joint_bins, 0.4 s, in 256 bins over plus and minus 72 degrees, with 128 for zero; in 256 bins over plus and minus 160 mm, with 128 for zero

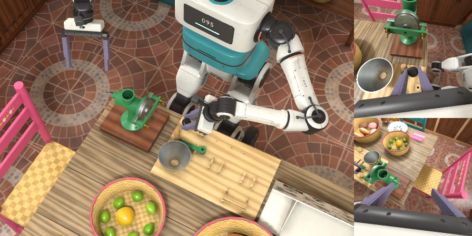R joints 63 61 -26 114 -94 102 18, 477 -293 279, 43 26 -87, 44 -90 -5, 128. L joints 64 51 -62 119 -89 73 -6, 406 82 124, 5 -54 -84, -94 -32 15, 32. Torso joints 315. Base. Camera 1127 525 1664, -41 -27 -87, -55 84 -1

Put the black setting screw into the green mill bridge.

128 128 128 128 128 128 128 255 111 133 141 121 150 101 129 44 128 128 128 128
